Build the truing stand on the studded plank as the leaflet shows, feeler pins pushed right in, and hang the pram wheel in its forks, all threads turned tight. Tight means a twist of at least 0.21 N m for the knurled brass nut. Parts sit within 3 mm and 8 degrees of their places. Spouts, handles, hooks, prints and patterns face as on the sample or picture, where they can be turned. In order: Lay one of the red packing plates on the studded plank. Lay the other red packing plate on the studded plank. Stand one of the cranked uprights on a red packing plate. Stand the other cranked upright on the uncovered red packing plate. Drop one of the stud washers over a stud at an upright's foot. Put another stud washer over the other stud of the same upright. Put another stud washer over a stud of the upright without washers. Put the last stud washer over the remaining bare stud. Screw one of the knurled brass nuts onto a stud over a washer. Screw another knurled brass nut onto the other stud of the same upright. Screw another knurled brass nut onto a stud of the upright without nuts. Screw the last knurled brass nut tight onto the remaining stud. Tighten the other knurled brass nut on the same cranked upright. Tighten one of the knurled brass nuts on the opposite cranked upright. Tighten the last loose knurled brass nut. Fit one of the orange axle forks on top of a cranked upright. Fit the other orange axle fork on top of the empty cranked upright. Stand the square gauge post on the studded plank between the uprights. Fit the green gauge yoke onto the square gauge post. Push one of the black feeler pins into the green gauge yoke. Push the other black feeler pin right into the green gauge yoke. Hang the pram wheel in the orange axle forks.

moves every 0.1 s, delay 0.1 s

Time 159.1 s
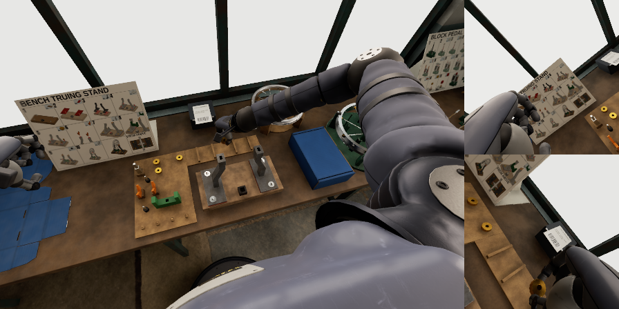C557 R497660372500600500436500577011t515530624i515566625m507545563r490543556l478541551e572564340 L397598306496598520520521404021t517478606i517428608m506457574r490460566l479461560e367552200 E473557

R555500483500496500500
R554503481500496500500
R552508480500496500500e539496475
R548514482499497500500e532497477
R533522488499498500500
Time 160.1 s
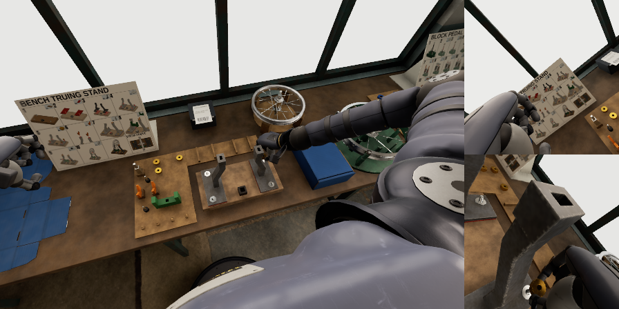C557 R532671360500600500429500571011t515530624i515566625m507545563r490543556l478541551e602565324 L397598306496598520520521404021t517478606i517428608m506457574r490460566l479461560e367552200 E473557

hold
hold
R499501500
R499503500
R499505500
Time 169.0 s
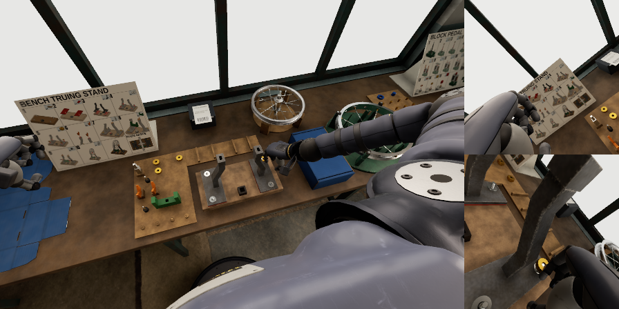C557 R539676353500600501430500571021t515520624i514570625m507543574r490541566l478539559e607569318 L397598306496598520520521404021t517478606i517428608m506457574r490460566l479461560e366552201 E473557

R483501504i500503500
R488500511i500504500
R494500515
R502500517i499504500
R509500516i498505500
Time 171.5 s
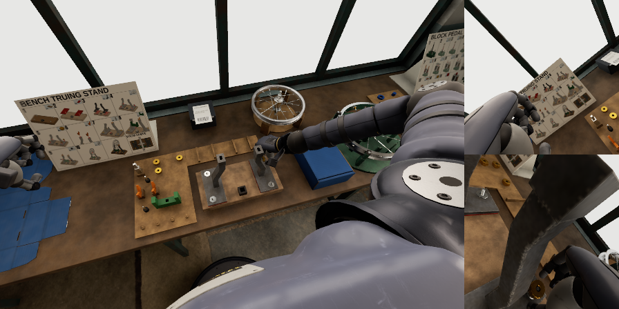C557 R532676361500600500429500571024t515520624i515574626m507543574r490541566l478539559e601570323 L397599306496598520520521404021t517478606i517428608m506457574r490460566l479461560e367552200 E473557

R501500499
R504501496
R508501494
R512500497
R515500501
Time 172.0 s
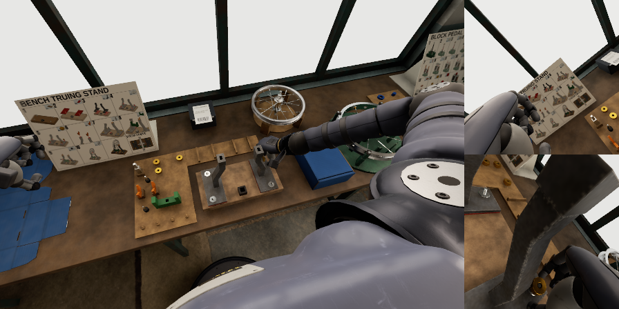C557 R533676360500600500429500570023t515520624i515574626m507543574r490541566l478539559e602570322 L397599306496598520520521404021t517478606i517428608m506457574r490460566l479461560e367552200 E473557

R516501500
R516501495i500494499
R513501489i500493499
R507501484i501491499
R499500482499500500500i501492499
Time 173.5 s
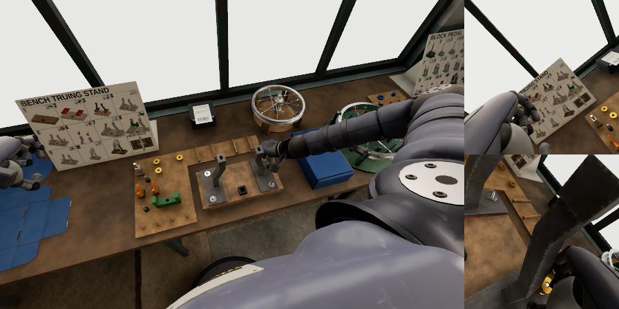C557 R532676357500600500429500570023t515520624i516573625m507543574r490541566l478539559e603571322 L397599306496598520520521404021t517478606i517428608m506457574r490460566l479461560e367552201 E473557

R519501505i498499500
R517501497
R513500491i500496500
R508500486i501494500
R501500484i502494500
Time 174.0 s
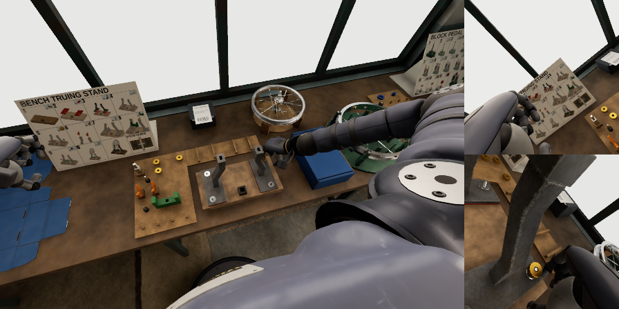C557 R540677359500600500429500571025t515520624i513578626m507543574r490541566l478539559e606569319 L397598306496598520520521404021t517478606i517428608m506457574r490460566l479461560e367552200 E473557

R494500483i502493500
R488500484i502495499
R484500490
R482500497i501502500
R485500504i500503501
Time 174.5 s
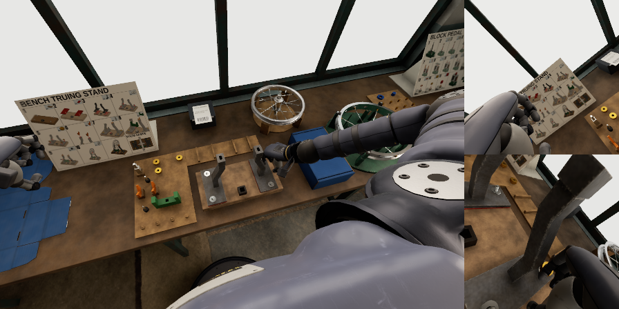C557 R537677352500600500430500571021t515520624i516570625m507543574r490541566l478539559e607570318 L397598306496598520520521404021t517478606i517428608m506457574r490460566l479461560e367552201 E473557

R489500510
R495500514i499502500
R500500516i499502500
R507500514i499502500
R513500513
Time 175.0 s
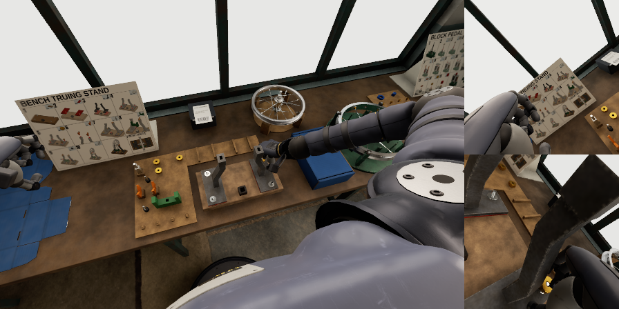C557 R532677357500600500429500570023t515520624i516573625m507543574r490541566l478539559e603571322 L397598306496598520520521404021t517478606i517428608m506457574r490460566l479461560e367552201 E473557

R518501508i498499500
R519501501
R515500493i500495499e508495494
R511500488i501494499
R504500484i501494499
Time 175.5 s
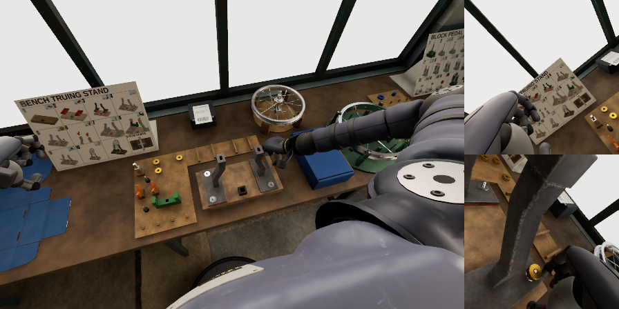C557 R539677359500600500429500571025t515520624i513577626m507543574r490541566l478539559e605569319 L397598306496598520520521404021t517478606i517428608m506457574r490460566l479461560e366552200 E473557

R498500482
R491500484i501495500
R486501488i501499500
R483501494
R484500500i500502500
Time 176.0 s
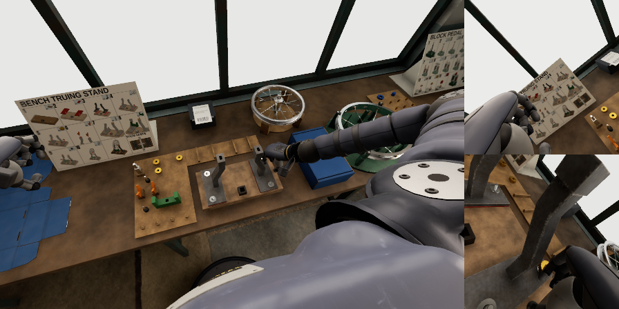C557 R538677353500600500429500571021t515520624i515569625m507543574r490541566l478539559e607570318 L397598306496598520520521404021t517478606i517428608m506457574r490460566l479461560e366552201 E473557

R485500502i500504501
R487500500i500503501
hold
hold
R500500500
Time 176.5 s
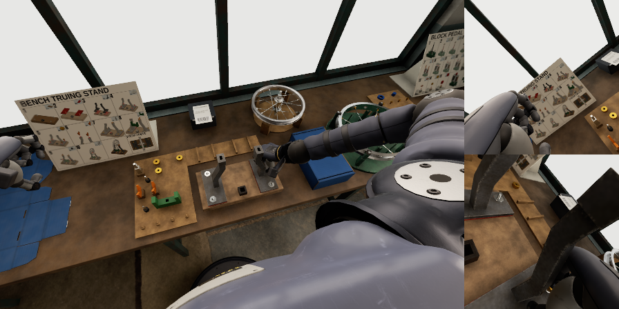C557 R531677352500600500429500571023t515520624i515573626m507543574r490541566l478539559e604572320 L397599306496598520520521404021t517478606i517428608m506457574r490460566l479461560e367552201 E473557

hold
R500497500
R500487500
R502474500501501500500
R507462501502504501500
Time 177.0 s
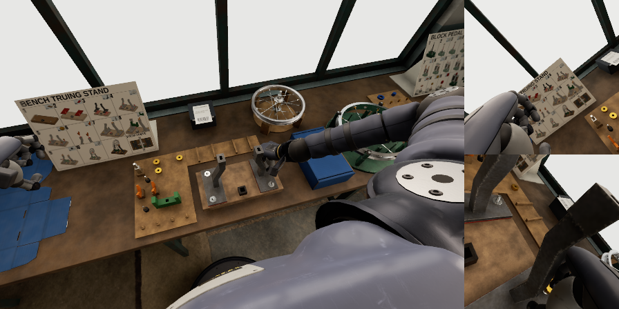C557 R531673352500600500429500571023t515520624i515573626m507543574r490541566l478539559e604571320 L397599306496598520520521404021t517478606i517428608m506457574r490460566l479461560e367552200 E473557

R512455501502506502500
R516452502502507502500
R518452503503508502500
R518453504503509502500
R519453503503510502500
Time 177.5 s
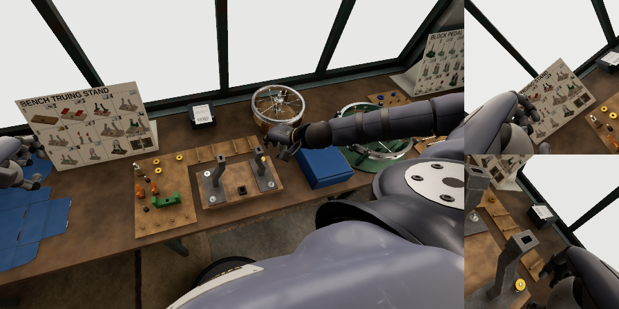C557 R538649354497600505439494579023t515520624i515573626m507543574r490541566l478539559e616558310 L397599306496598520520521404021t517478606i517428608m506457574r490460566l479461560e367552201 E473557

R519453503504510502500
R519454503504510502500e518483467
R519454503504510502500e517487465
R520453503503510502500e513490464
R520453504503510503500
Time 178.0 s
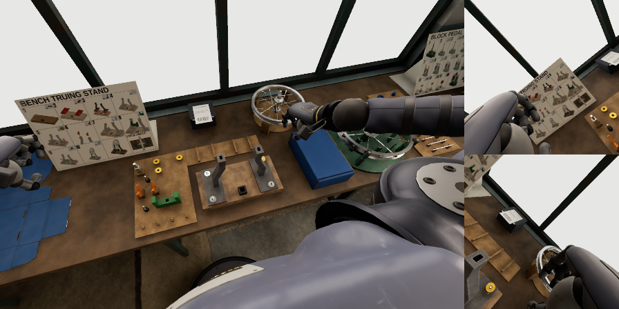C557 R549624356495599513455486588023t515520624i515573626m507543574r490541566l478539559e626548293 L397598306496598520520521404021t517478606i517428608m506457574r490460566l479461560e367552201 E473557

R519454504503509502500
R519454504503508502500
R518456503503507501500
R515462503502506501500
R511472502501504501500
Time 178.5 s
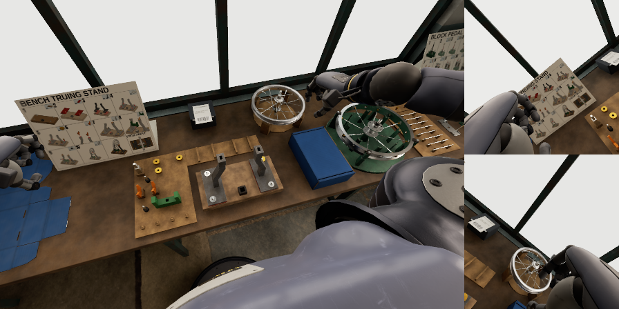C557 R559599358494598519469480593023t515520624i515573626m507543574r490541566l478539559e630542276 L397598306496598520520521404021t517478606i517428608m506457574r490460566l479461560e367552201 E473557

R506485502
hold
hold
R500501500
B500500502
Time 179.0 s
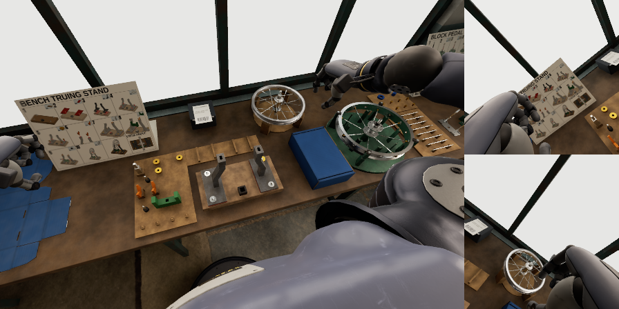C557 R561594358494598520472479594023t515520624i515573626m507543574r490541566l478539559e631541272 L397598306496598520520521404021t517478606i517428608m506457574r490460566l479461560e367552200 E473557

B500500512
B500500530
L499500499 B500500548
R497499500 B500500557
R497499500 B500500556
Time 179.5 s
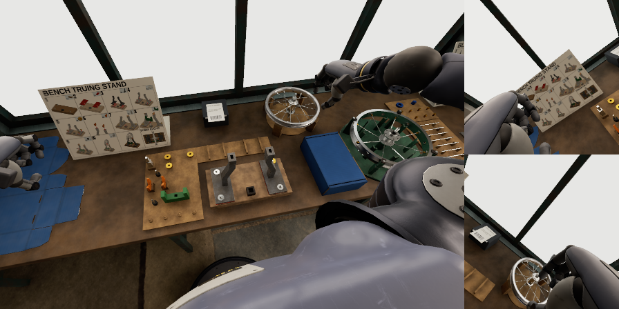C557 R561594358494598520472479594023t515520624i515573626m507543574r490541566l478539559e631541269 L397598306496598520520520404021t517478606i517428608m506457574r490460566l479461560e366552203 E473557

L499500499 B500500545
B500500528
R503500500
R503501500 L503500502
R502501500
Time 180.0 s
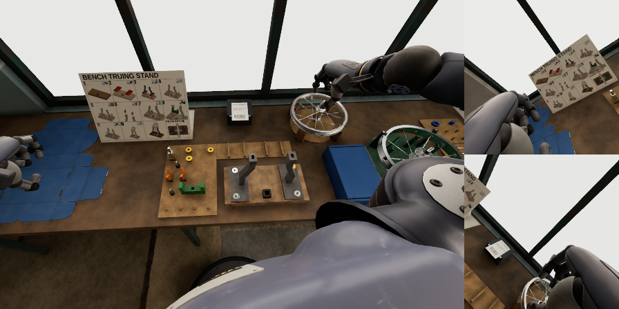C557 R561594358494598520472479594023t515520624i515573626m507543574r490541566l478539559e631541273 L397598306496598520520521404021t517478606i517428608m506457574r490460566l479461560e367552200 E473557

hold
hold
hold
hold
hold
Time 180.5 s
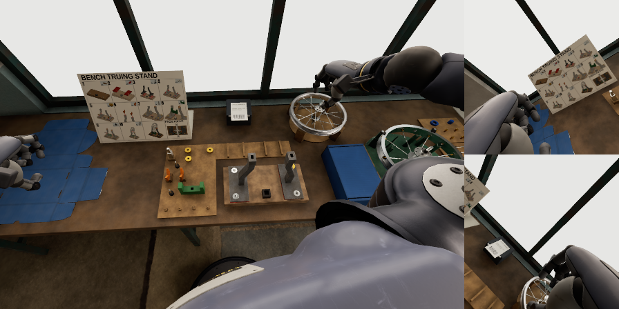C557 R561594358494598520472479594023t515520624i515573626m507543574r490541566l478539559e631541272 L397598306496598520520521404021t517478606i517428608m506457574r490460566l479461560e367552201 E473557

R490509503500501500500
R478520506499502500500
R466529509498503500500
R461534511498505500500
R458537511498506500500
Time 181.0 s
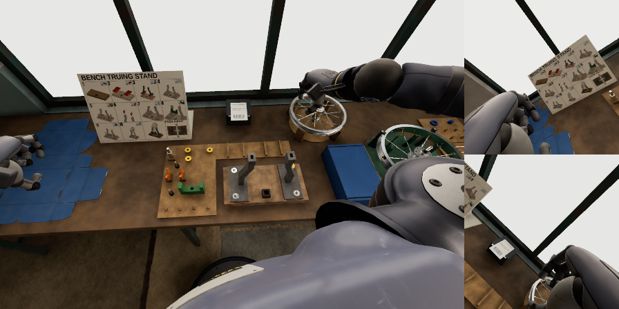C557 R550603361494598518475481595023t515520624i515573626m507543574r490541566l478539559e628544284 L397598306496598520520521404021t517478606i517428608m506457574r490460566l479461560e367552201 E473557

R458537510497507499500
R458536510497507499500
R458536510497507500500
R458537510497508500500
R459537510497508500500
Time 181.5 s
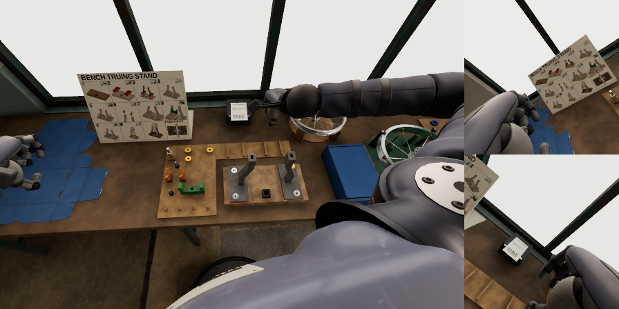C557 R528623366497599513488487598023t515520624i515573626m507543574r490541566l478539559e612557315 L397598306496598520520521404021t517478606i517428608m506457574r490460566l479461560e367552201 E473557

R458536510497508500500e451525536
R458536510497508500500
R458535511497508500500
R459537510496508499500
R459536510497508500500
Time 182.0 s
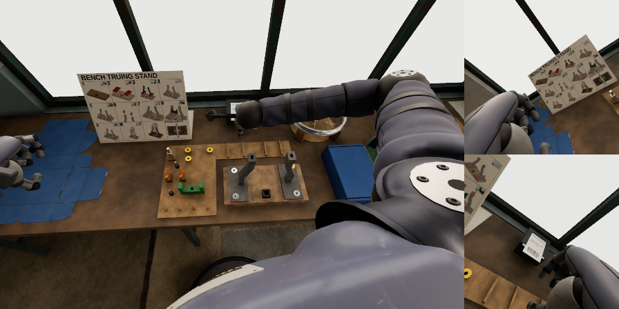C557 R506643372499600507503493600023t515520624i515573626m507543574r490541566l478539559e586571333 L397598306496598520520521404021t517478606i517428608m506457574r490460566l479461560e367552201 E473557

R459536510497508500500e447524509
R459537510497507500500e446522505
R460538510498506500500e446523500
R464541509498506500500e448524495
R468542508498505500500e451523490
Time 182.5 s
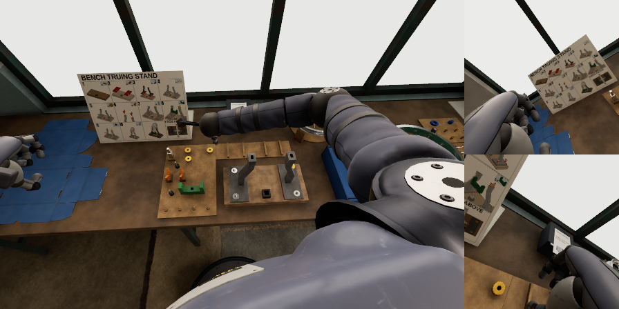C557 R485663377500600501516499599023t515520624i515573626m507543574r490541566l478539559e558584337 L397599306496598520520521404021t517478606i517428608m506457574r490460566l479461560e367552201 E473557

R479539506499503500500e462520488
R489533503500502500500e474515489
R497519501e488510493
R500506500e498504497
hold
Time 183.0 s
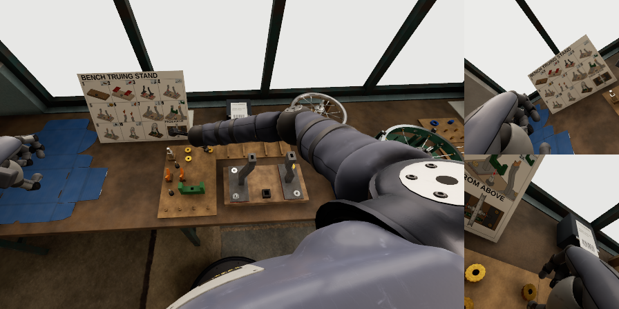C557 R477679379500600499521500598023t515520624i515573626m507543574r490541566l478539559e540593332 L397599306496598520520521404021t517478606i517428608m506457574r490460566l479461560e367552201 E473557

R501500501
hold
hold
R500510500
R501520499
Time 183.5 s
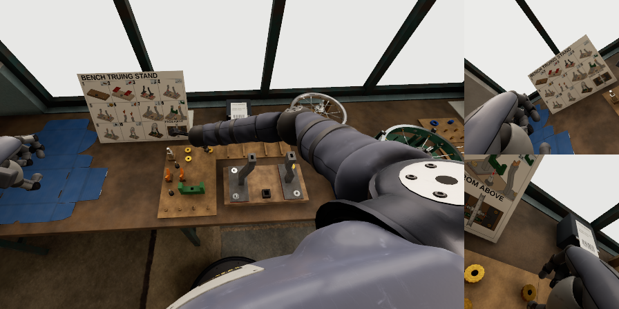C557 R477679379500600500521500598023t515520624i515573626m507543574r490541566l478539559e540594332 L397599306496598520520521404021t517478606i517428608m506457574r490460566l479461560e367552201 E473557

R501520499
R500512500
R499506500
R500502500
hold
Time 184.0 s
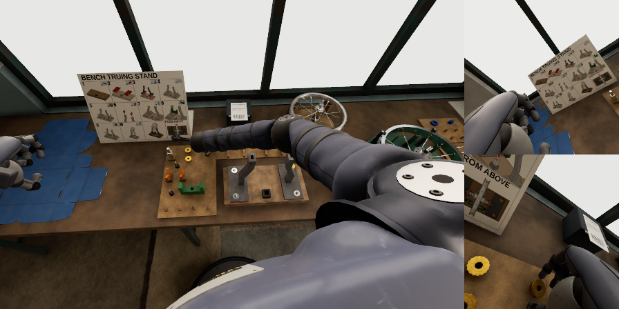C557 R477687379500600500521500598023t515520624i515573626m507543574r490541566l478539559e537597329 L397599306496598520520521404021t517478606i517428608m506457574r490460566l479461560e367552201 E473557

hold
Rt500505500i500494500
hold
Rt500505500i500494500
Rt500504500i500494500
Rt500504500i500494500
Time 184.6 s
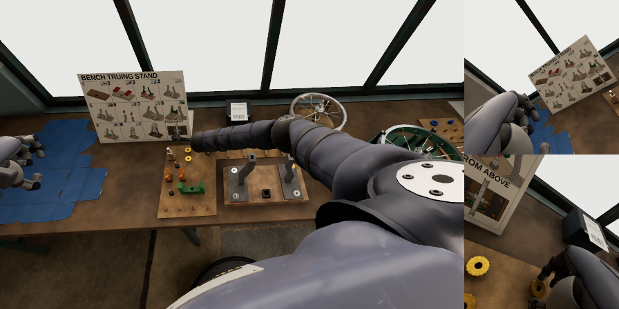C557 R477687379500600500521500598015t515525624i515567626m507543574r490541566l478539559e537597329 L397599306496598520520521404021t517478606i517428608m506457574r490460566l479461560e367552201 E473557

Rt500501500i500497499
Rt501505499i501494498m500500499r500500499
Rt501510497i501491497m500500497r500500497l501500497
Rt501512497i501489497
Rm500500497r500500497
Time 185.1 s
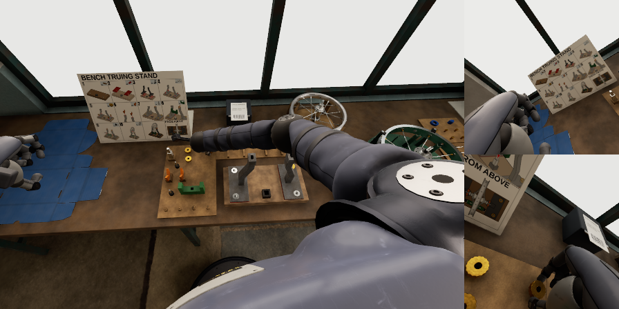C557 R477687379500600500521500598012t515527624i515564625m507543572r490541564l479539558e537597329 L397599306496598520520521404021t517478606i517428608m506457574r490460566l479461560e367552201 E473557

Rt501512497i502489497m500500497r500500497l501500498
Rm500500497l501501498
Rm500500497r500500497l500500498
Rm500500497l500500498
Rm500500497r500501497l500500498
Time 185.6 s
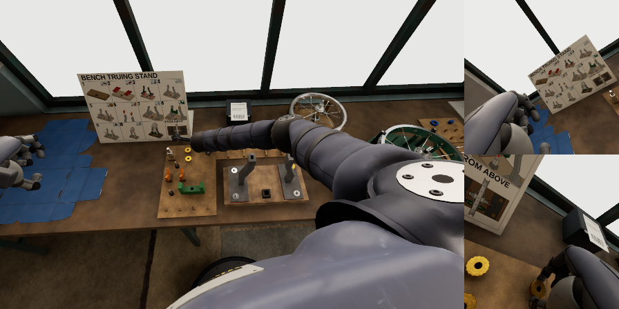C557 R477687379500600500521500598012t515527624i516564625m507544568r490540560l479540554e537597329 L397599306496598520520521404021t517478606i517428608m506457574r490460566l479461560e367552201 E473557

R500494500
R500484500m500500497r500501498l500501498
R501473501e513486511
R501464500e515482514
R501462500m500501499r500501499l500501499e514482513
